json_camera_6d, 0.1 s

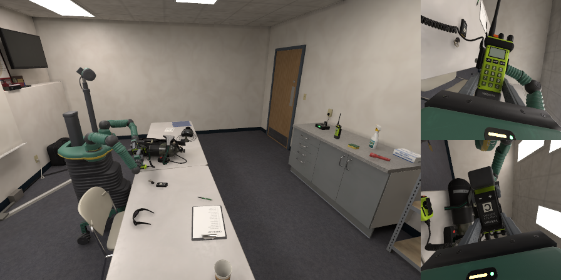R -674 123 1901, -15 -51 85, -13 -84 -53, 53. L -740 109 1939, 31 48 -82, -14 -83 -54, 58. Base. Camera 1045, 0 -93 -36
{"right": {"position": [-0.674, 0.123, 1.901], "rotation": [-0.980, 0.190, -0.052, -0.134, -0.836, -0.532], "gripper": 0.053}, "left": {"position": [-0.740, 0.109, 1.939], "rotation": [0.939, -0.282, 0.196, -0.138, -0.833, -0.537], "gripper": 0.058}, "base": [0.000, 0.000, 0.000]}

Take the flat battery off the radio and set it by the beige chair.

{"right": {"position": [-0.674, 0.125, 1.898], "rotation": [-0.980, 0.190, -0.053, -0.133, -0.836, -0.532], "gripper": 0.044}, "left": {"position": [-0.740, 0.108, 1.939], "rotation": [0.938, -0.287, 0.195, -0.144, -0.834, -0.533], "gripper": 0.048}, "base": [0.000, 0.000, 0.000]}
